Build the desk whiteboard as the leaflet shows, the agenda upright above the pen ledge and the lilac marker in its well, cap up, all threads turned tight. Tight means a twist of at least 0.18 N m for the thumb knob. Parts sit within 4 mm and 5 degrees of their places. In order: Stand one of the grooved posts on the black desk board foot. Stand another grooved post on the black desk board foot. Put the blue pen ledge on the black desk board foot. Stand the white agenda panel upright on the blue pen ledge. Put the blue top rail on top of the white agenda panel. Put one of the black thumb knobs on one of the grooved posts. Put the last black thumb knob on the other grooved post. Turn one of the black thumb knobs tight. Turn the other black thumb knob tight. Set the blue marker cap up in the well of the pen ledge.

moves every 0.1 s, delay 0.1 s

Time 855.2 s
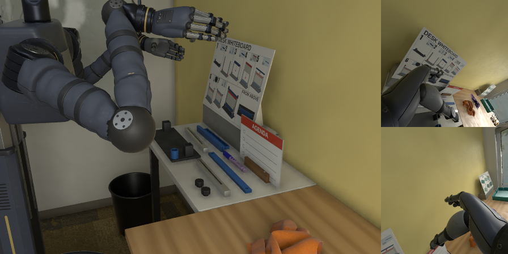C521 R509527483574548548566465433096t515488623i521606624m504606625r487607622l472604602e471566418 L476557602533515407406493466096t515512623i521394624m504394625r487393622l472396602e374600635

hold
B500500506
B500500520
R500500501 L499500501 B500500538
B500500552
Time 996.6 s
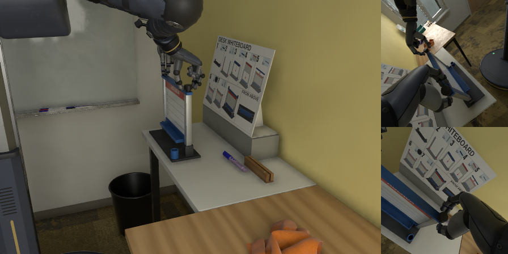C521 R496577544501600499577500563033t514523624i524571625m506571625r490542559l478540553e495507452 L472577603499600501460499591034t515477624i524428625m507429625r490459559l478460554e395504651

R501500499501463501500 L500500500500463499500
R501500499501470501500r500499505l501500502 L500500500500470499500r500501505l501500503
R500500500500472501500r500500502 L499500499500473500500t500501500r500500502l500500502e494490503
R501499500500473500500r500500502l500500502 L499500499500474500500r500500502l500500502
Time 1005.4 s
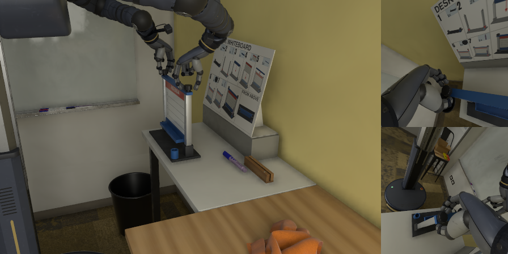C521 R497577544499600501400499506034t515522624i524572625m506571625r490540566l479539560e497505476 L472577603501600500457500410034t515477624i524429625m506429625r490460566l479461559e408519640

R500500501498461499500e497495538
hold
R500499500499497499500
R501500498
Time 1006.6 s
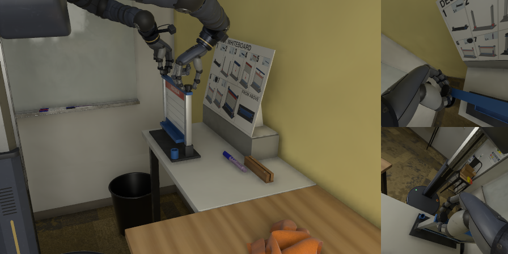C521 R497577544500600500402500480025t515527625i524566626m506567625r490540565l478539559e497504484 L472577603500600500452500412022t515471623i524433625m506433624r490460564l479461558e408519640

R500500498500554499500t500503499i500498499m500499499l501500500 L499499500500553500500r500500497
R499500499501555500500t501507498i500495499m500497498r500500499l500500499e499499448 L498500500500555500500i499507498m500506498r500500497l501499498
R499500499501554500500t502512496i499493498m499494497r500500497l500500497 L498500500499555500500t500489497r500500497l500500498
R500500499501553500500t503515496i499492498m499493497l501500497e495491455 L499500500499553500500r500500497l500500498e478470513
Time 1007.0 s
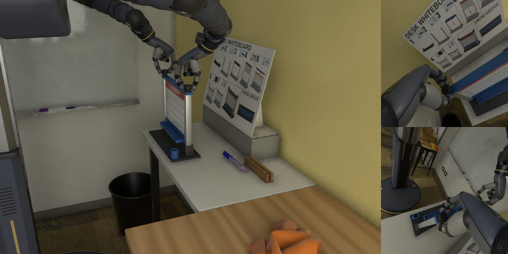C521 R496577544501600499417501555022t514529624i524565625m507565625r490540565l479539559e497504465 L472577603499600501404499472021t516470624i523434625m506435625r490460561l479460555e394510650

R500500499501544500500r500500497e496485467 L500500501499543500500
R500499500501534500500r500500497l501501497e499477481 L500500501499533499500r500499498l500499498
R500499500501530500500r500500497e502470493 L500500501499529499500
R500499500501528500500t502509498i499495499m500496499r500500497l500500498e504465503 L500500501499528500500
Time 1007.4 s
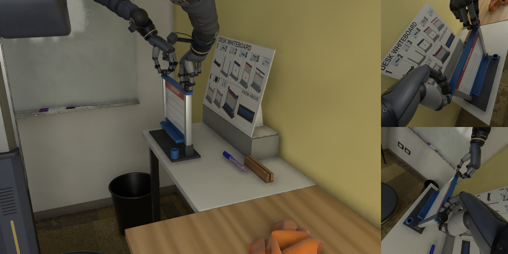C521 R497577543500600499464501593020t514530624i524565625m506565625r490540561l479540556e496498452 L472577603499600501405499532021t515471624i523435625m506435624r490460558l479460553e389498654

R500499500500524500500r500501497l500500498 L500500501500524500500r500499499l500499499e513482498
R499499500500520500500t503510498i498494499m500495499l500500498e502475509 L500500501500520500500
R499500500500519500500r500501498l500501498 L501500500500519500500e503503499
R498500499500519500500r500501498l500501498 L500500499500519500500r499499499
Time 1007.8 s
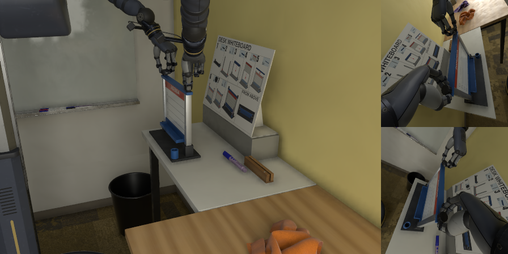C521 R496577544500600500498500600021t515529624i524565626m506564625r490541558l479540553e498484454 L472577604500600501422499562021t515471624i523435625m506435624r490459557l478459552e393491653

R499500499500519500500t502510497m500496498 L499500499500519500500e498517499
R500500500500521500500t502511497m500495498r499501499l500501499 L500500499500521500500e501522497
R500501500500531500500t502510497m500496498r499501499 L500500500500531501500e508528493
R500500500500542500500r499501499 L500500500500541501500
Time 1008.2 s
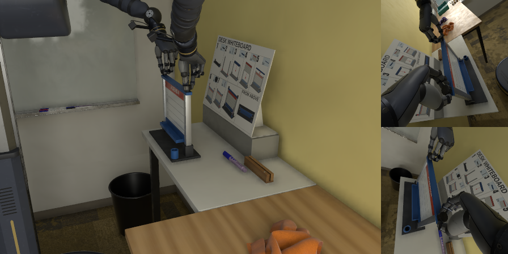C521 R496577543500600499537501593021t515529624i523565626m506564625r490542556l478541551e496496448 L472577603499600501452499588021t515471624i523435625m506435624r490458556l478458551e394502652

R501500500500549499500t502511497e498533511 L500500500499548500500
R501500501500553499500t502512497i499493498m500495499r500501500 L501500500499553500500
R500500502500555500500t502514496i499492497m500494498e502528539 L501501500500555500500
R499500501500555500500 L501500500501554500500
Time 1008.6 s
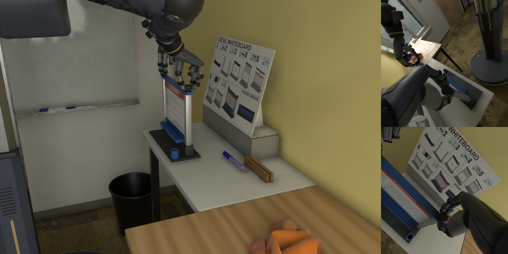C521 R496577544499600501592500540020t515529624i523565625m506564625r490543556l478542551e495510457 L472577603500600499527501596021t515471624i523435625m506435624r490458556l478458551e410507644

R499500501499555499500e497525548 L501500501501538500500
R499500501499554500500 L500500500501516501500
R498500501498538500500 L499500501
R497500500498516500500
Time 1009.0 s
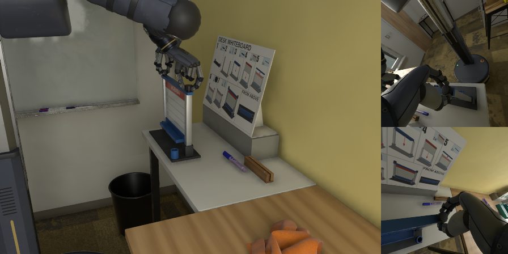C521 R496577544500600501596500472020t515529624i524564625m506564625r490543556l478542551e493518472 L472577603499600500558501581021t515471624i523435625m506435624r490458556l478458551e418507639

R499500500499504500500t502511497i499494498m500496498
R500500499t502510498i499495499
hold
Ri499494499m500496499
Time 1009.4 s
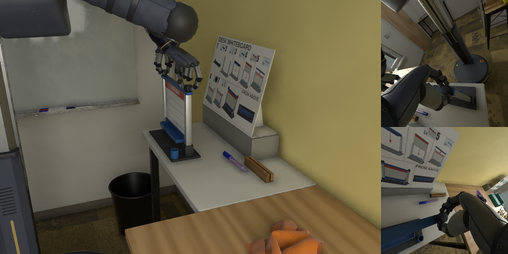C521 R496577544500600500594500465021t515529624i524565625m506564625r490543556l478542551e492521475 L472577603499600500558500581021t515471624i523435625m506435624r490458556l478458551e418507639

hold
R499499500500499500500t501506498i499496499m500498499 Lt500493498i500504499m500503499
R500499500500498500500t500501500i500499500m500499500 L500499500500498500500t500498500i500501500m500501500
R500499500500490500500t500499500i500501500m500501500 L500499500500490499500t500501500i500499500m500499500
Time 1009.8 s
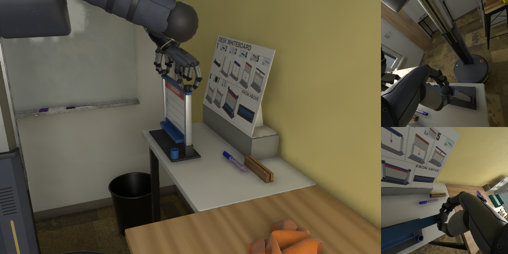C521 R496577544500600500594500466021t515529624i523565626m506565625r490543556l478542551e492520475 L472577603499600500558500582021t515471624i524435625m506435624r490458556l478458551e418507639

R500500500500470500500t500498500i500503500m500502500e507483478 L499500500500470499500t500502500i500497500m500498500e477499517
R499500499500453500500t500497500i500504500m500504500 L498500500500453500500t500503500i500496500m500496500
R499499499500446500500t500494500i500505500m500506500r500500501l500500501e505473454 L498499500500447500500t500503500i500496500m500496500e456497525
R499499499500446500500r500498503l500500503 L499499500500447499500t500503500r500500501l500500501
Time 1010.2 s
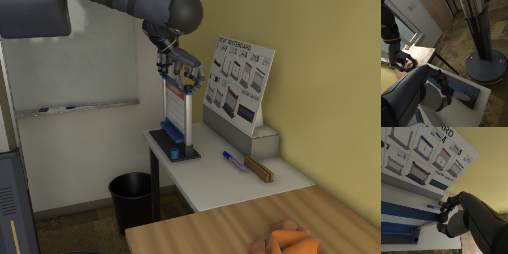C521 R496577544500600499599500516028t515525625i524569626m506568625r490543556l478542551e495514466 L472577604499600501510499599028t515474624i524431625m506431625r490458556l478458551e409507645

R500499498501451501500t500497500r500497504l500499503e499475461 L500499499500451499500t500503500m500498500r500501504e462491517
R500499499501455501500r500497504l501498505 L500500499500454499500i500499500r500501503l501502505e472484513
R501499500501461500500r500499506l501499503 L500499500500461499500r500501507l500501504
R501500500501468500500l500500503 L500499500499469499500t500501500l500501502
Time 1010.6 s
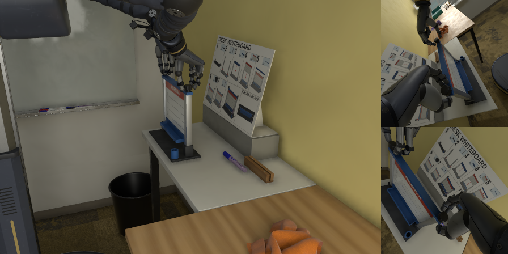C521 R496577543500600499563500578035t515522625i524571626m506572625r490540561l478540556e495503450 L472577603499600501442498581033t515477624i524429625m506429625r490459560l478460555e393502652

R500500500500472501500l500500502 L499500500499472499500r500500504l500500502e491488504
R500500500500473501500r500500502 L499500500500473500500r500500502
R501500500501476501500r500500501 L500500499500476500500
R501500499501480500500l501500501e505473512 L500500499500480500500l501500502e495504501
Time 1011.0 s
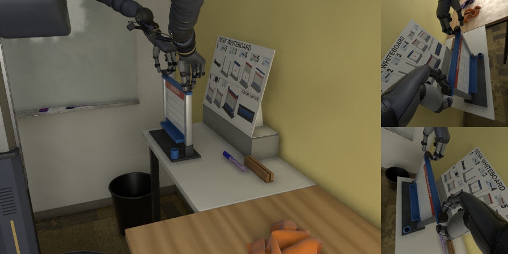C521 R496577543500600500525500597035t515521625i524571626m506572625r490540565l478540558e496494448 L472577603499600500414499551034t514478624i524429625m506429625r490460565l478460557e389497654

R500499500500482500500 L500499500500482500500
R500499500499483500500l500499501e504474520 L500500500500483500500
R501500500500484500500l500499501e502487512 L500500500500483499500l500501501
R501500500500484500500 L500500500500483499500
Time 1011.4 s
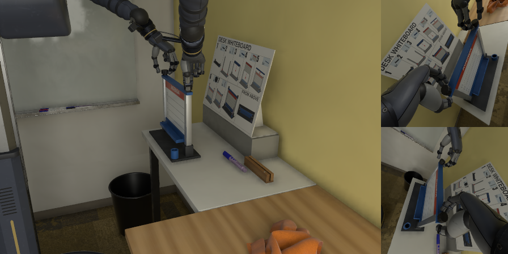C521 R496577543500600500498500600035t515521625i524572626m506572625r490540566l479539559e498482455 L472577603499600500403499525034t514478624i524429625m506429625r490460566l479460559e387500654

R500500500500481500500e498528489 L500500499500481500500e499506500
R499500499500474500500e496545486 L501500498500475500500
R500500498500468500500e496544495 L501499498501469500500
R501500499500464500500 L500500499501465500500
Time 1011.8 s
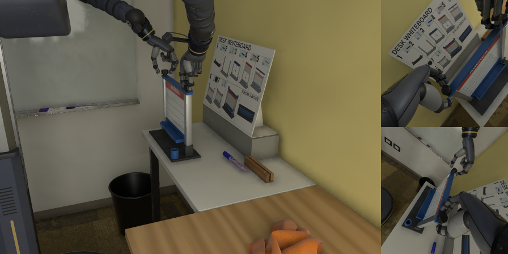C521 R496577543500600499465501594035t515521625i524572626m506572625r490540566l479539560e497492452 L472577603500600500400500491034t514478624i524428625m506429625r490460566l478461560e388505653

R500500501500457500500 L501500500500457500500
R500501502500449500500 L500501501500449500500
R500501502500446500500 L500501501500446501500e540525474
R501500501500445500500 L500501499500450501500
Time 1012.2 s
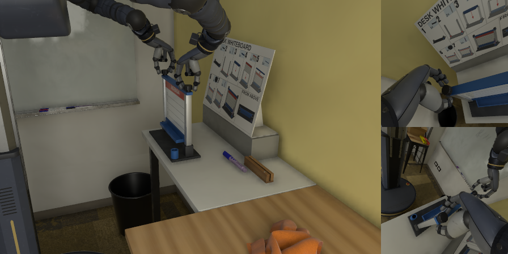C521 R496577544500600501413500549035t515521625i524572626m506572625r490540566l479539560e497503461 L472577603500600500429500430034t514478624i524428625m506429625r490460566l478461560e398515647

R501500500499445500500e499499554 L500500498501469501500
R500500500499449499500 L499500498501489501500
R499499501499468499500
hold
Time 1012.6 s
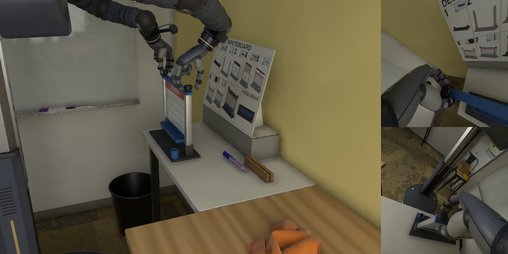C521 R496577544499600501403499476035t515521625i524572626m506572625r490540566l479539560e497504482 L472577603500600500460500408034t514478624i524428625m506429625r490460566l478461560e408521639

R501500499499498499500
hold
hold
R500500500
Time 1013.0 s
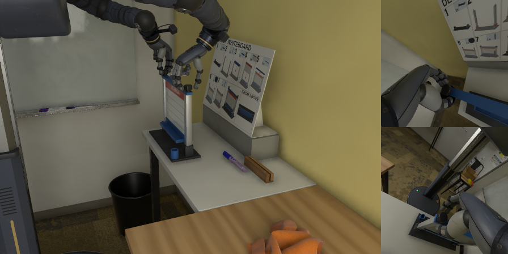C521 R497577544499600500404499472035t515521625i524572626m506572625r490540566l479539560e497504485 L472577603500600500460500408034t514478624i524428625m506429625r490460566l478461560e408521639

hold
L499500502
L499500501
hold
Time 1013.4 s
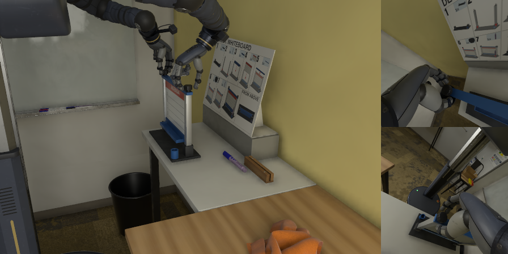C521 R496577544500600500404500472035t515521625i524572626m506572625r490540566l479539560e497504485 L472577603500600500460500408034t514478624i524428625m506429625r490460566l478461560e408521639

hold
L500500500
hold
Rt500509500i500494500m500491500 Lt501493500i500508500m500507500
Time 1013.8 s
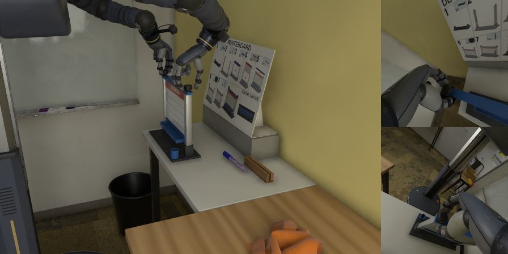C521 R497577544500600500404500472035t515521625i524572626m506572625r490540566l479539560e497504485 L472577603500600500460500408034t514478624i524428625m506429625r490460566l478461560e408521639

Rt500512500m500489500 Lt501499500i500501500m499500500
R500500500500501500500t500506500i500494500m500495500 Lt501494499i499502499m500502499r500500499l501500499
Rt500500499i500494500 L500500500500501500500t500497500i500505500m500504500r500500501l501500500
R500501499500514500500t501506498i500497499m500496498l500500499 L500500500500514500500t500498501i500503501m500504501r500500501
